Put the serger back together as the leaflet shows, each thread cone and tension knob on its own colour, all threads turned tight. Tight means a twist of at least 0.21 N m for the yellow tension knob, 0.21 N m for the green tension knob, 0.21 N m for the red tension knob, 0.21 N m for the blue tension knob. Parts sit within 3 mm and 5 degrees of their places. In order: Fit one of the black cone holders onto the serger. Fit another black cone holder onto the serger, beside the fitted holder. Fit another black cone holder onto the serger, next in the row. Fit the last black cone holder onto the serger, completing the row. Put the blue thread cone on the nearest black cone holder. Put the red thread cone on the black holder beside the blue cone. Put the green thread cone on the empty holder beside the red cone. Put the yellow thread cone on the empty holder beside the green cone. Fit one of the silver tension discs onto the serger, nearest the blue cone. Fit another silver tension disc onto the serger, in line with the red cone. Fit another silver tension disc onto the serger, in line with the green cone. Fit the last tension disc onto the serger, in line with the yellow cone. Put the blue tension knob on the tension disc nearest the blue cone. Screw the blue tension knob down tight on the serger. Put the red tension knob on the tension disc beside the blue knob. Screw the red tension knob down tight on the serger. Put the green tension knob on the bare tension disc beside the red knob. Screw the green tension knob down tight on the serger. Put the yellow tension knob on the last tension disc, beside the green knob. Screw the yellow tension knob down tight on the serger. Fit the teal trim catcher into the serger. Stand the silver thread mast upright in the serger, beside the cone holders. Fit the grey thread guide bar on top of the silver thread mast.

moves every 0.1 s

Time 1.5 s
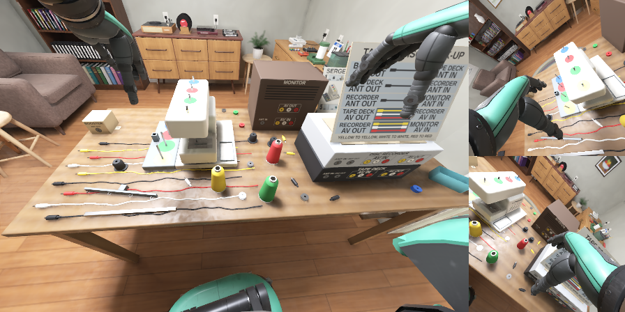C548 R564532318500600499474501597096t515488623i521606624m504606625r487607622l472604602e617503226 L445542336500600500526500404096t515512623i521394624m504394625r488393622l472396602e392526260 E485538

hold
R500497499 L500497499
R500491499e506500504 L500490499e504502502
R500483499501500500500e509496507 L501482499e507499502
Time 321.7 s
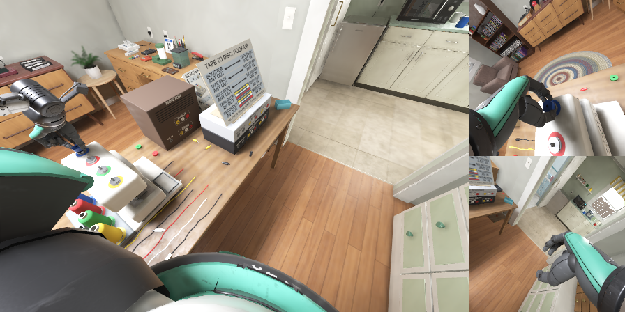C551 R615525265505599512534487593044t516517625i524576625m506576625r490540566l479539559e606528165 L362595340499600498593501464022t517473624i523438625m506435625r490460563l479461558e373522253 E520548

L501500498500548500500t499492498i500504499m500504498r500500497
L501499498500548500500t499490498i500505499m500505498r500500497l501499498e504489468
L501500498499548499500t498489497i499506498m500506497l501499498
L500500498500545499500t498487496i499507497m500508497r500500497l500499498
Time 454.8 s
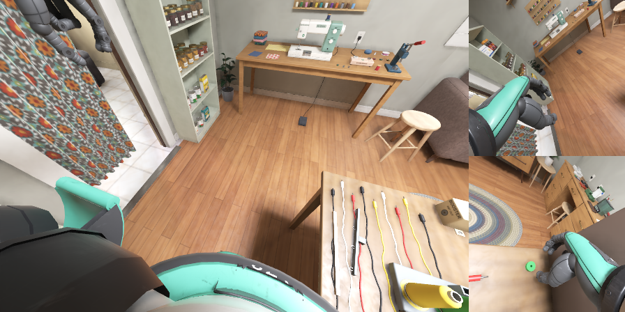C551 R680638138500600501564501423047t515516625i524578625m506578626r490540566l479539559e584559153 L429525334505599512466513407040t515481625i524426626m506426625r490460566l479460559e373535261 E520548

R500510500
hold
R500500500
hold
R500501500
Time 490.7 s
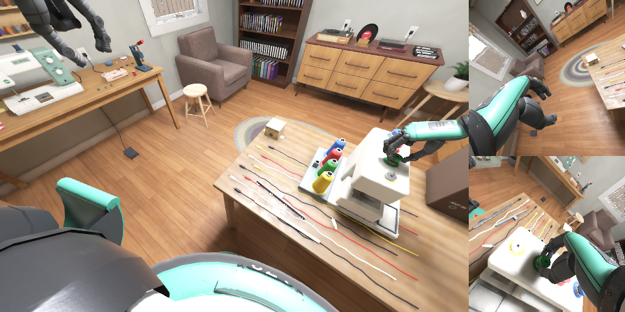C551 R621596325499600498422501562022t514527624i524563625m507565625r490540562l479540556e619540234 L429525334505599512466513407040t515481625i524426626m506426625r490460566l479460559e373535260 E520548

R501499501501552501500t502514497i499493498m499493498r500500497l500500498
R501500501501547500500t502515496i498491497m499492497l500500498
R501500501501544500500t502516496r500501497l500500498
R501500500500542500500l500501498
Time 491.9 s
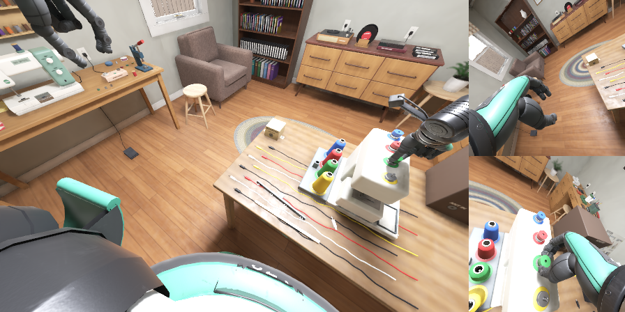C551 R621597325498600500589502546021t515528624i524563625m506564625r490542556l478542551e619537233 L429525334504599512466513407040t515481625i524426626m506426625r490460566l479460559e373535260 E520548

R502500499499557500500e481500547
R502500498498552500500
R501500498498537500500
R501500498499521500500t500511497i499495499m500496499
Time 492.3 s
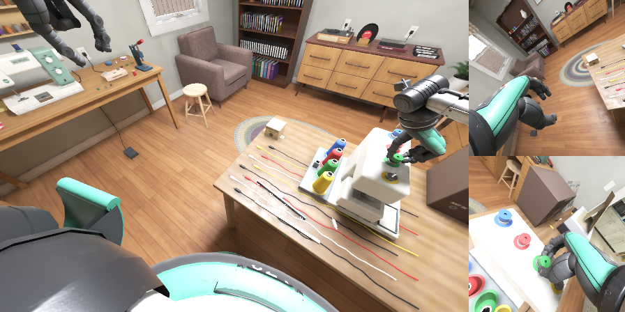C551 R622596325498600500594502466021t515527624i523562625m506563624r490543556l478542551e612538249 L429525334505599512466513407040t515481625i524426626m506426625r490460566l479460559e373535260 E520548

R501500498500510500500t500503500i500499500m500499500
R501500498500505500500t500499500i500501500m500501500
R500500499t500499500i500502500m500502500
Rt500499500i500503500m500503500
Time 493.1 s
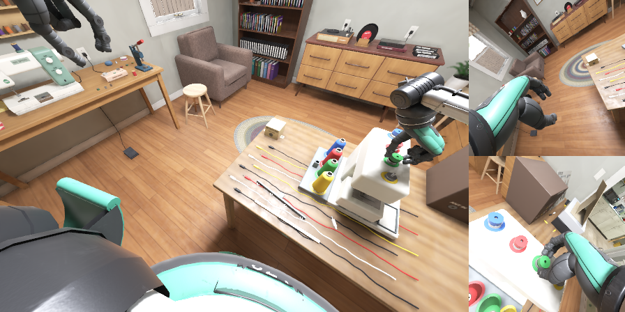C551 R622596325498600500591502458029t515523625i524566625m506567625r490543556l478542551e610538251 L429525334505599512466513407040t515481625i524426626m506426625r490460566l479460559e373535260 E520548

R500500500500480500500i500501500r500499502l500499501
R500500500500463500500t500501499i500502500m500501500r501497503l500500503e516492473
R500499500500450499500r500498506l501498505
R500499500500444499500l500499503
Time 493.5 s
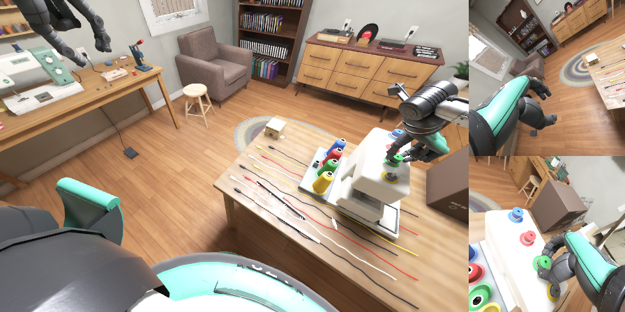C551 R622596325499600499600501505029t515523624i524568625m506568625r490540559l478541554e616536241 L429525334505599512466513407040t515481625i524426626m506426625r490460566l479460559e373535260 E520548

R499499500500443500500t500501500
R499499500500443500500r500500502l500500502e513495454
R499499500501444500500l501499502
R499499500501448501500r500500502l501499503
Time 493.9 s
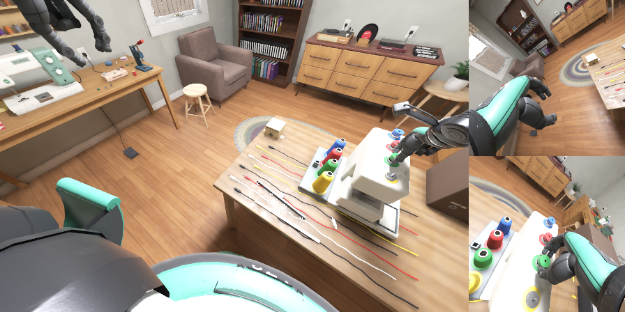C551 R621596325500600498572501570029t515524624i524568625m506568625r490540563l478540556e622535224 L429525334505599512466513407040t515481625i524426626m506426625r490460566l479460559e373535260 E520548

R499499500501451501500m501501500r500500502l500500501
R500500500501454501500l500500501
R501499500501457501500r500500501l500500501
R500498501501458501500r500500501
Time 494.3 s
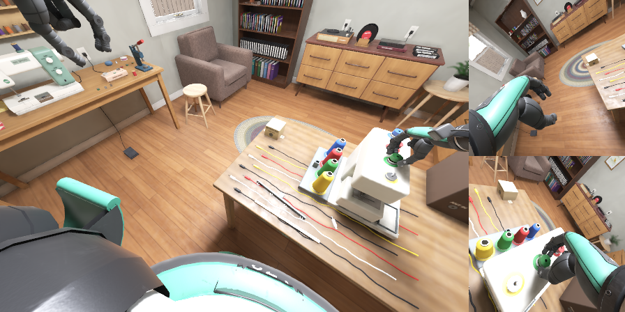C551 R621596325500600498502502600029t515524624i524568625m507569625r490540565l478540559e622535218 L429525334505599512466513407040t515481625i524426626m506426625r490460566l479460559e373535260 E520548

R500499501501457501500
R500499500501456501500
R500499500500454501500e494505531
R499500500500449501500i500501500
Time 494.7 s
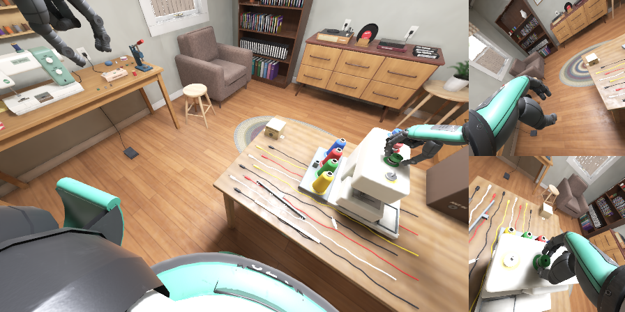C551 R621596324500600499442501582029t515524624i524568625m507569625r490540566l478539559e621538226 L429525334505599512466513407040t515481625i524426626m506426625r490460566l479460559e373535260 E520548

R499499500500445501500
R499501500499443500500
R499500500499451500500t500505500i500497500m500496500
R499499500499465500500
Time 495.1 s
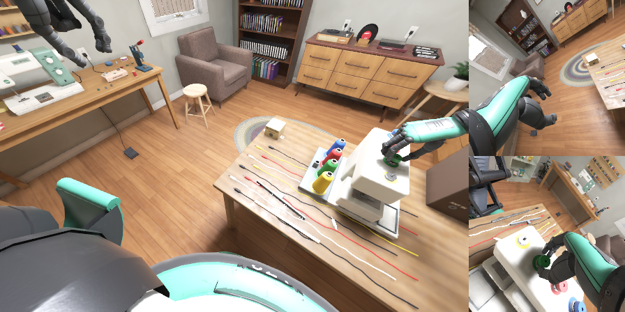C551 R621596325500600500402500519028t516525624i524569625m507568625r490540566l478539559e611540249 L429525334504599512466513407040t515481625i524426626m506426625r490460566l479460559e373535260 E520548

R500499499499481500500t499500500i500497500m500496500
R499499499499492500500i500497501m500496501
Ri500497500m500501500
Ri500496500m500501500
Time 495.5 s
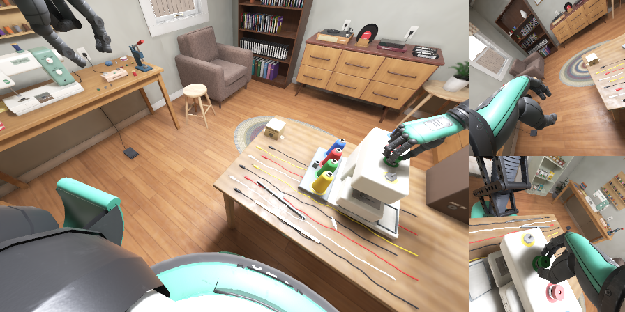C551 R621596325499600500400499501025t515524625i524564626m507565626r490540566l478539559e606540257 L429525334504599512466513407040t515481625i524426626m506426625r490460566l479460559e373535260 E520548

Ri500494500
R500500500500504499500
R500500500500512499500t500506499i500499499m500498499
R501500500499525500500t501510498i499498498m500496499r500500497l501500498e522498468
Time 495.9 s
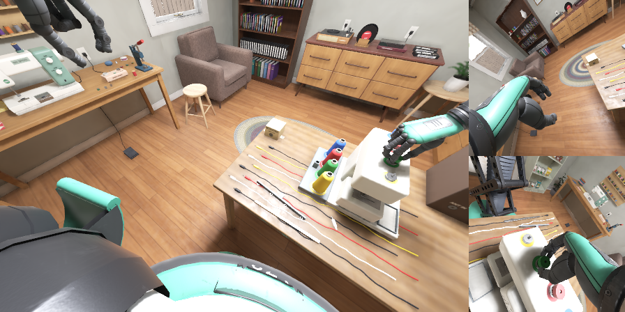C551 R621596324500600499400500509024t515524624i524562626m507566625r490540566l478539559e609540254 L429525334505599512466513407040t515481625i524426626m506426625r490460566l479460559e373535260 E520548

R501500500500541501500t501511498
R501500500501553501500t502510498i499496499m499496499r500500497l501501497
R501499500501557501500t501511497i499494498m499495498r500500497
R500499501501554501500t501512497i499493498m500494498l501500498e515491449
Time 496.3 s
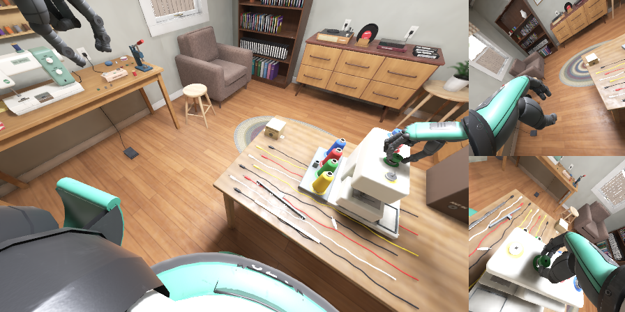C551 R621596325499600499422500562022t515527624i524563625m506565625r490540563l479540556e620539231 L429525334505599512466513407040t515481625i524426626m506426625r490460566l479460559e373535260 E520548

R501499501501549501500t501513497i498492498m500493498r500500497l500500498
R501499501501545500500t502515496i498491497m500492497l500500498
R501500501501543500500r500501497l500500498
R501500500500542500500l500501498
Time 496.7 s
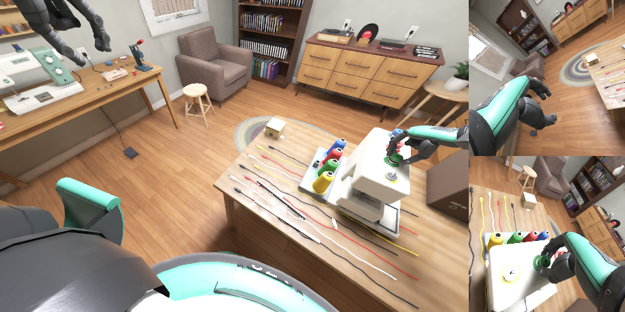C551 R621596325499600500488500599021t515527624i524562625m506564625r490540559l479540554e622535218 L429525334505599512466513407040t515481625i524426626m506426625r490460566l479460559e373535260 E520548

R501500500500541501500r500501498l500501498
R502500500499544501500
R502500500499547500500
R502500500499551499500t501515496r500501499l500501499
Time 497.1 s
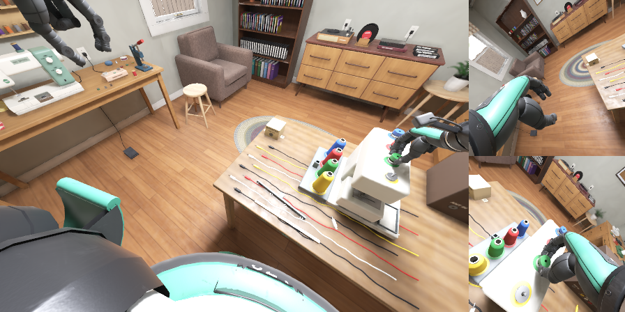C551 R621596325497600499541502591021t516527624i524563625m506564625r490541557l478541552e622535219 L429525334505599512466513407040t515481625i524426626m506426625r490460566l479460559e373535260 E520548

R502500500500554500500
R502500500500556500500
R502500499499557500500r499501499
R502500499498557500500e482499549
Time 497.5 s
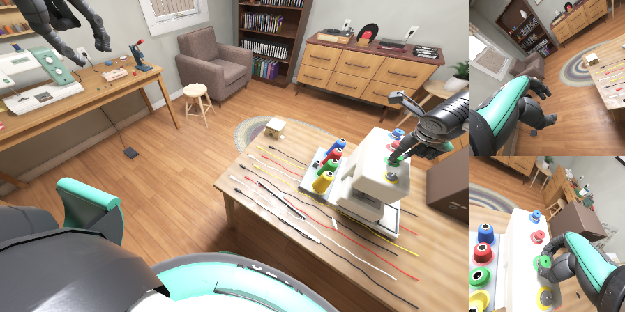C551 R621596325498600501597502526021t516527624i524562625m506564625r490542556l478542551e619537235 L429525334504599512466513407040t515481625i524426626m506426625r490460566l479460559e373535260 E520548

R502500499498556500500
R501499498498545500500
R500500498499529500500t500515496i499494498m500495498r500501500
R501500498499515500500t500507498i499497499m500498499
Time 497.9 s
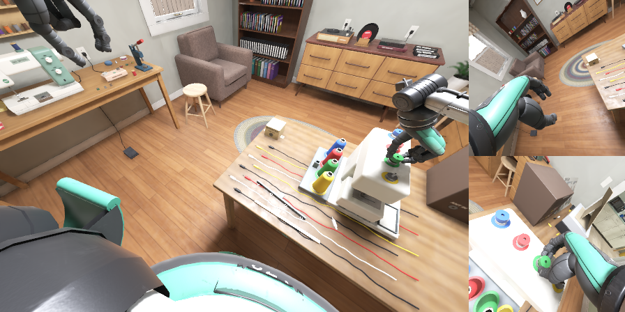C551 R622596325498600500593502463021t515526624i524562625m506564624r490542556l478542551e611538250 L429525334504599512466513407040t515481625i524426626m506426625r490460566l479460559e373535260 E520548

R501499498500507500500t500499500i500501500m500501500r500499500
R500500498500503500500r500499500
Rt500499500i500502500m500502500
Rt500499500i500502500m500503500
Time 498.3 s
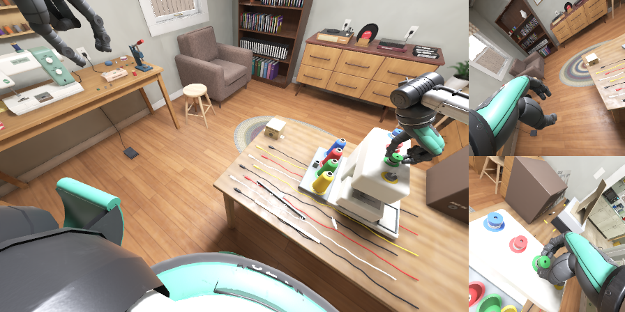C551 R622596325498600500590502456025t516524625i524563625m506564625r490542556l478542551e610538252 L429525334505599512466513407040t515481625i524426626m506426625r490460566l479460559e373535260 E520548

Ri500502500
Rt500499500
R500499500500494500500
R500499501500486500500
